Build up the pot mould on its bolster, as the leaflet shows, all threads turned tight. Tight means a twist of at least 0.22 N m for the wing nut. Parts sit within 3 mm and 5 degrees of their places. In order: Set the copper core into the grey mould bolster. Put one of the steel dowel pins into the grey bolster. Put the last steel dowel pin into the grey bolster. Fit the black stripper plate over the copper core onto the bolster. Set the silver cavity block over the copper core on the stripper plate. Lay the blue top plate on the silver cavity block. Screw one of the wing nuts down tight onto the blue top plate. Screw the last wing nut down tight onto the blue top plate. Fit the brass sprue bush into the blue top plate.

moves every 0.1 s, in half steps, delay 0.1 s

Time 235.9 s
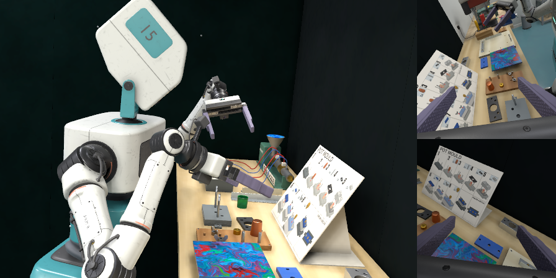C512 R536589540579544542551489415128e461618470 L527577658524548415404522485128e473610723

hold
B499500503
B497500511
B494500523
L498500502 B491500534
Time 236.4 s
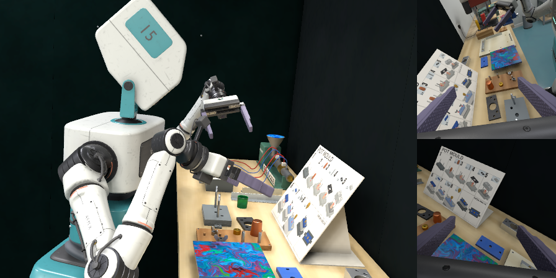C512 R537589544578544545554490416128e464618472 L524577662527548416404522482128e468610724

R500500502 B488499545
R500500502 B486499554
B484499561
L500500502 B482499567
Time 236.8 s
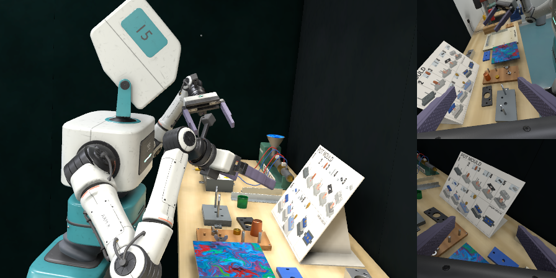C512 R538589562570544556566490426128e477618479 L506577676540548422408522467128e441610729

R500498502 B481499573
L498498501 B480499576
B480499578
B480498577
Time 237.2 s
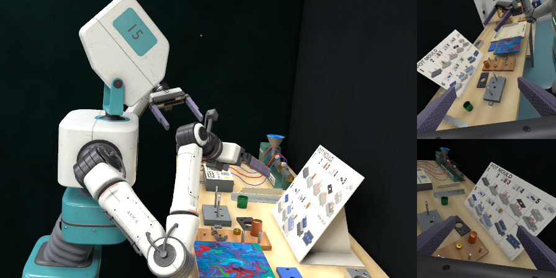C512 R533589592553544572583489445128e494618494 L473577694559548434420522445128e402610729

B480498575
B481499572
B482499567
B484499560
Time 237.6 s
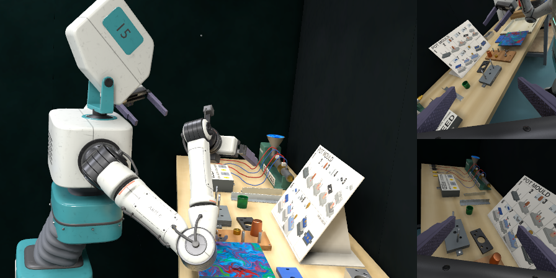C512 R524589612538544581592489462128e506618511 L446577701570548447432522430128e365610720

B487499551
L503500497 B490500542
R501502499 B492500532
L503502500 B494500521
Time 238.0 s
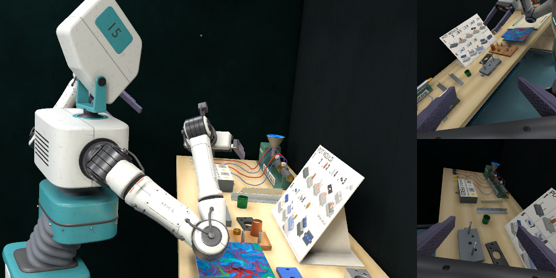C512 R516589625527544585596489475128e512618523 L427577703576548457442522422128e344610711

B497500509
R503500497 L503500500
hold
hold
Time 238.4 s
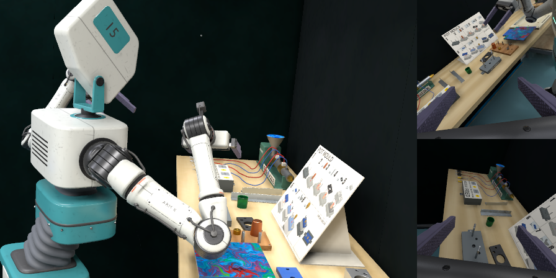C512 R515589626526544586597489476128e512618523 L425577703577548458443522421128e341610709

hold
R507504496496502501460
R517512492490504504460
R530524486483506508460
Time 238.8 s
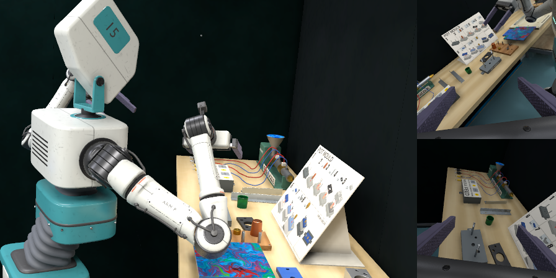C512 R517590625527547584596490475128e513617523 L425577703577548458443522421128e341610709

R543538479477508513500
R552548474473510514500
R556548472470510514460
R555542471467510514472
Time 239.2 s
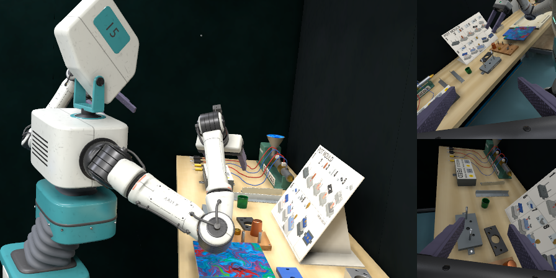C512 R528599620526565571595495471071e515612523 L425577703577548458443522421128e341610709

R551534472467510514500e519460512
R548530472468510513500e518448505
R548530472468512513500e516444499
R546532474468512516500e515442508
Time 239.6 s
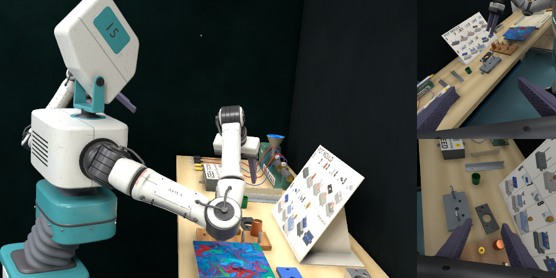C512 R538607614522583551593497464062e519602525 L425577703577548458443522421128e341610709

R546534474470512517500e512448508
R545542472471510516500e510456510
R544550473473510514500e507468510
R526564484481506509500e501492501
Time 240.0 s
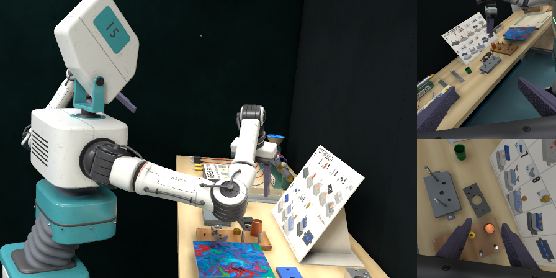C512 R548616608514595529590500457062e521592527 L425577703577548458443522421128e341610709

R512570495e495518488
R501558499
R500538500
R500518500
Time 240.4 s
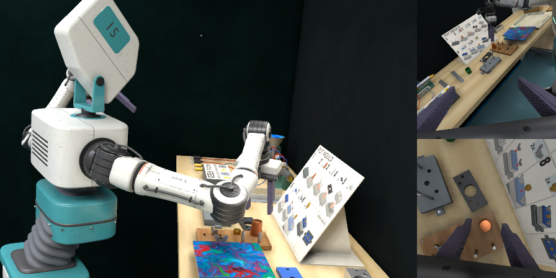C512 R550628607513596526590500457062e520596525 L425577703577548458443522421128e341610709

R500506500
hold
hold
R499512501
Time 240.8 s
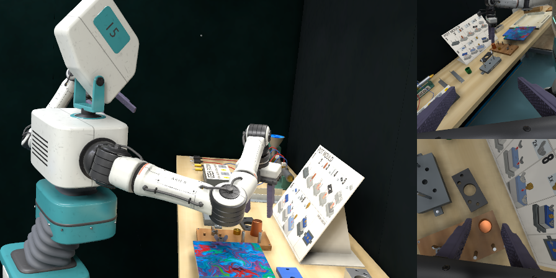C512 R550629607513596526590500457062e520596525 L425577703577548458443522421128e341610709

R499528501
R500544503
R501550501
R500544500
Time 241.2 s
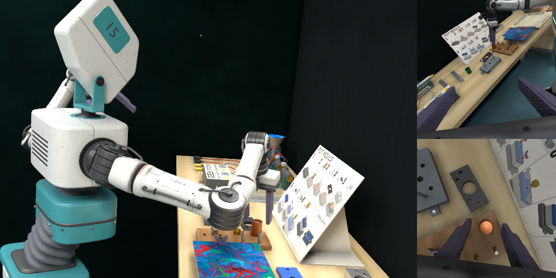C512 R550637608513596526590500457062e519599523 L425577703577548458443522421128e341610709

R499530499
R500514500
hold
hold
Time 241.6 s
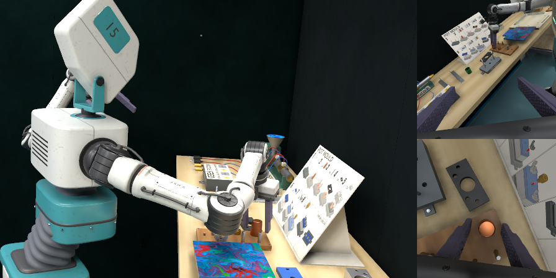C512 R550642607513596526590500457062e518601522 L425577703577548458443522421128e341610709

R500500500501500501460
R500500500501500501460
R500500500500502500460
R500500500500500500460
R500500500500500500466
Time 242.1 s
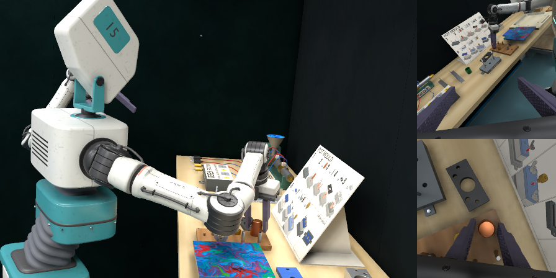C512 R550642607513596526590500456033e518601522 L425577703577548458443522421128e341610709

hold
hold
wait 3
R500486500
R499472501
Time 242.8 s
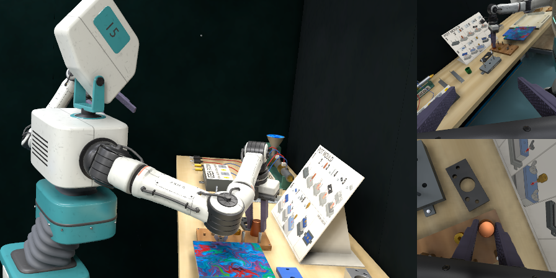C512 R550642607513596526590500456033e518601522 L425577703577548458443522421128e341610709

R494448508
R487430518
R473424536
R461432552
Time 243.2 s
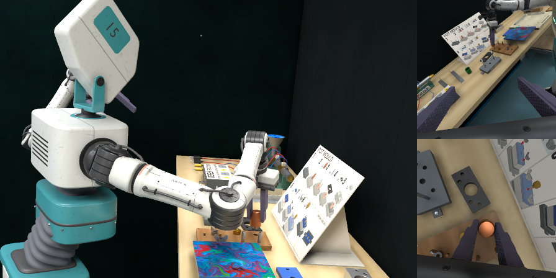C512 R548630610513596526590500456033e521596528 L425577703577548458443522421128e341610709

R451442565e516464561
R448450570e513454564
R445456573e509448560
R443462574e505454564
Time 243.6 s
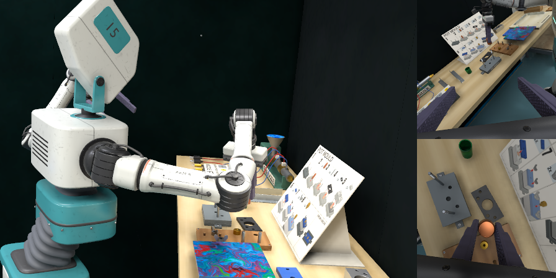C512 R537618624513596526590500456033e523587542 L425577703577548458443522421128e341610709

R442470576e499466569
R442482576e496462564
R451502567e494476555
R458522555e494498544
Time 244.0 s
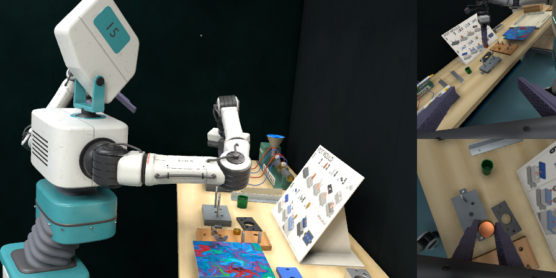C512 R525613641513596526590500456033e523579556 L425577703577548458443522421128e341610709

R472554534
R485570519
R494574508
R499562501
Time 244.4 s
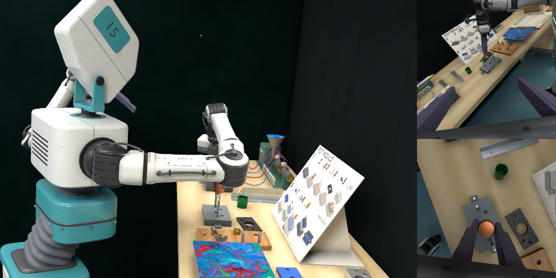C512 R519626648513596526590500456033e522586559 L425577703577548458443522421128e341610709

R499546499
R500530497
R500514500
hold
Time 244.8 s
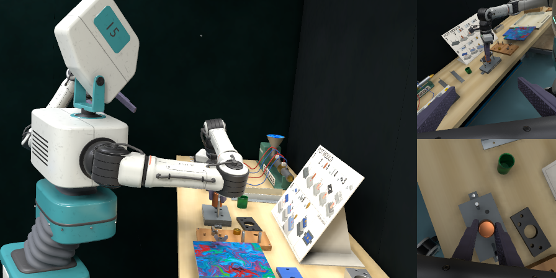C512 R519635648513596526590500456033e522590558 L425577703577548458443522421128e341610709

hold
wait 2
R499500499
R499506499
R499512499
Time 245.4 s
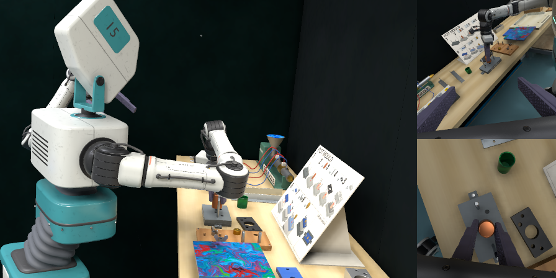C512 R519636648513596526590500456033e522590558 L425577703577548458443522421128e341610709

R499514499
R500514500
R500512500
hold
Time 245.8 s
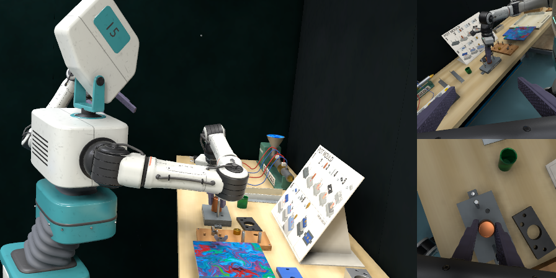C512 R519639648513596527590500456033e522592558 L425577703577548458443522421128e341610709

hold
hold
R500500500501500499513
hold
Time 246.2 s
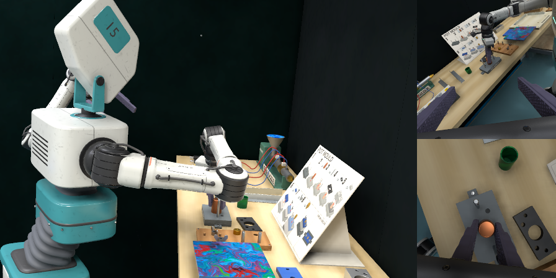C512 R519640648513595527590500456033e522592557 L425577703577548458443522421128e341610709

hold
hold
hold
hold
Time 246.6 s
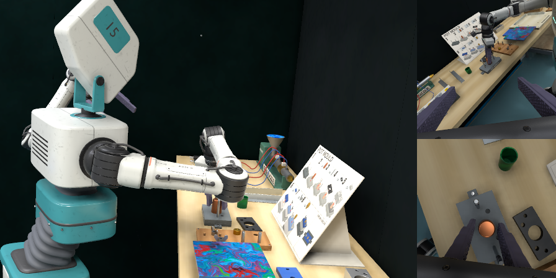C512 R519640648513595527590500456046e522592557 L425577703577548458443522421128e341610709

R501494499
R501480499
R500456500
R499434501
R499424499497500500500
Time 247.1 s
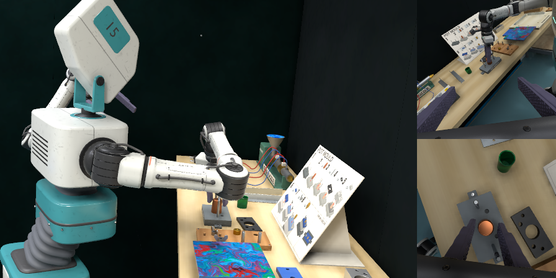C512 R519633648513595527590500456046e522588558 L425577703577548458443522421128e341610709

R500428497497502500500
R505444485497512503488
R514464462493522504500
R525482439490530507500e504472463
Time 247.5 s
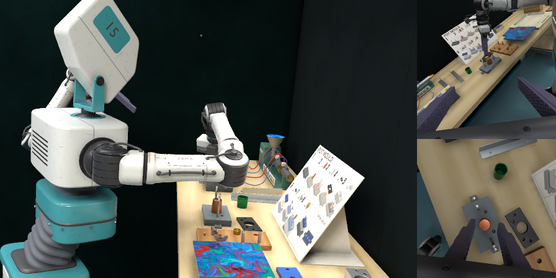C512 R520619645514596524587500451046e522581559 L425577703577548458443522421128e341610709

R531498419490534507500e505472444
R535510408491534508500e504488434
R536516404490534510500e501494428
R538520402490534510500e497490423
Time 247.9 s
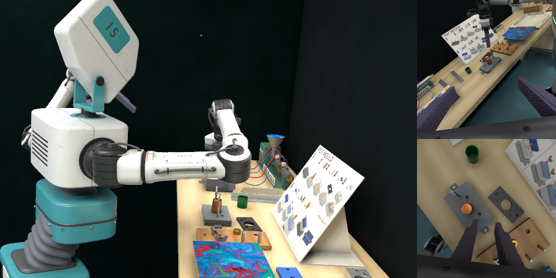C512 R527620627513598514572500431034e523577545 L425577703577548458443522421128e341610709

R535522402490534510500
R533524404493534510500
R533528406494534511500
R529534413494534511500
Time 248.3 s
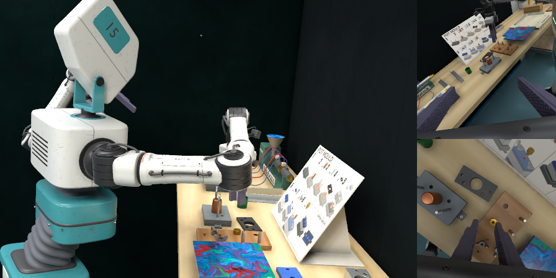C512 R535624606508600506552501415034e521579529 L425577703577548458443522421128e341610709

R525538427494532511500
R518538448494526508500
R511532471495518507500
R505522487497510503500
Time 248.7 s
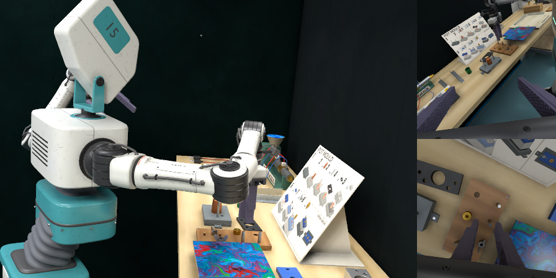C512 R539632592501600501532500405034e519582521 L425577703577548458443522421128e341610709

hold
hold
hold
hold
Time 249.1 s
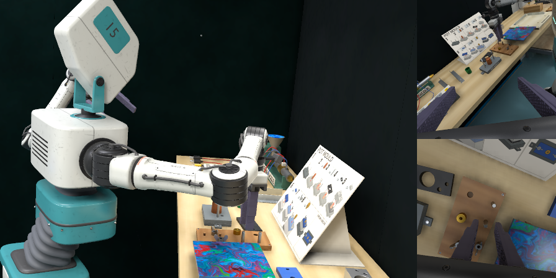C512 R540634591500600500529500404034e519583521 L425577703577548458443522421128e341610709

R499508501
R499518501
R500528500
R501534501501500501500
R500530500
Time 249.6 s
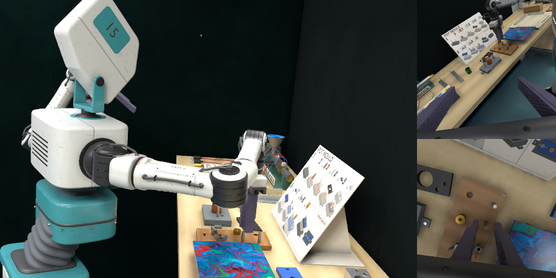C512 R540639591500600500529500404034e519585520 L425577703577548458443522421128e341610709

R500522500
hold
hold
R500500500500500500466
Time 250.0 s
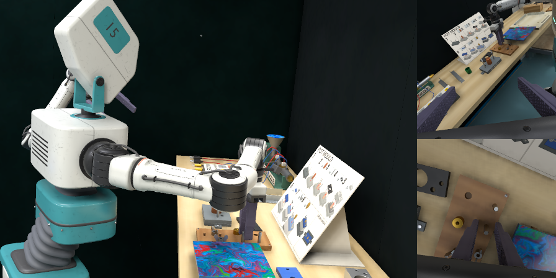C512 R540643591500600500529500404034e519586520 L425577703577548458443522421128e341610709

hold
hold
hold
hold
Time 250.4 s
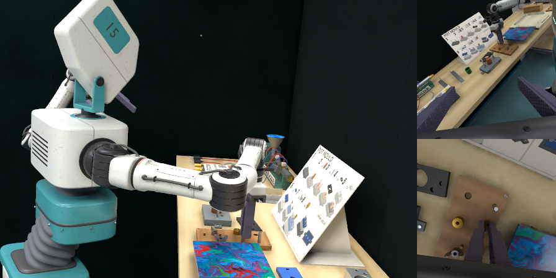C512 R540643591500600500529500404009e519586520 L425577703577548458443522421128e341610709

hold
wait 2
R500486500
R499470501
R498452510
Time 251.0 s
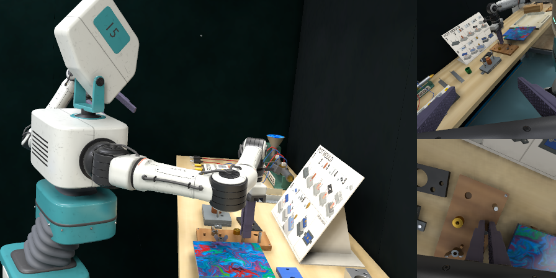C512 R540641591500600500529500404008e519585520 L425577703577548458443522421128e341610709

R496442522
R488440546e514468550
R483448570e516464570
R478460588e512456581
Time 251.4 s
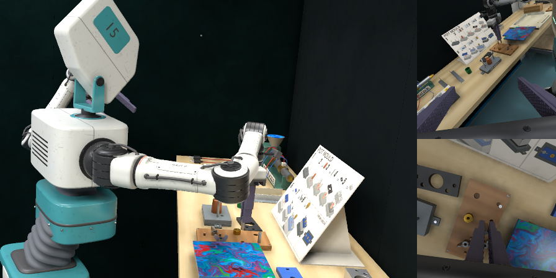C512 R538629599500600500529500404008e522579530 L425577703577548458443522421128e341610709

R478472594e508464585
R478478597e504476589
R476484598
R476486598
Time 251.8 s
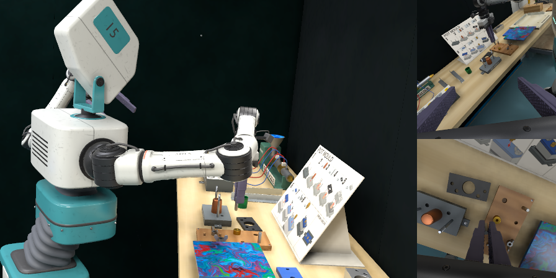C512 R533623619500600500529500404008e522573550 L425577703577548458443522421128e341610709

R476486598
R476488598
R478492597
R479502590
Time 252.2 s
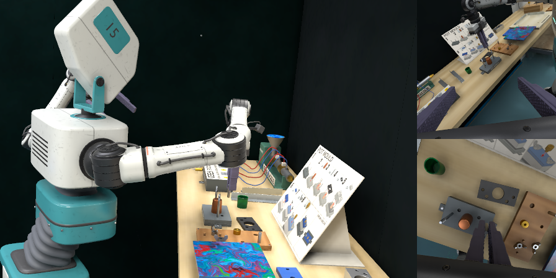C512 R527620644499600500529500404008e518570571 L425577703577548458443522421128e341610709

R483514579
R489530553
R495544527
R498554510
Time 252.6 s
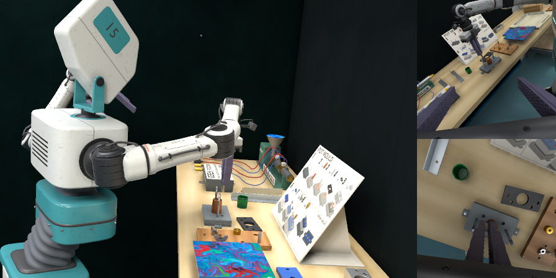C512 R524624655500600500530500404008e513572583 L425577703577548458443522421128e341610709

R500558500
R501548499
R500532500
R499516501
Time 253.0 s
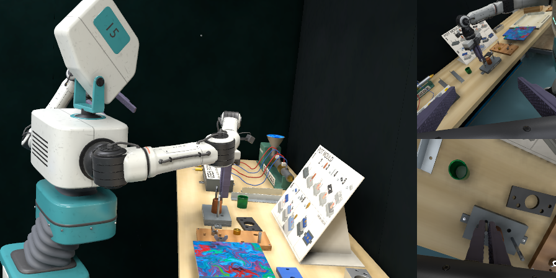C512 R524635656500600500529500404008e514577582 L425577703577548458443522421128e341610709

hold
hold
hold
R500504497
R500512497
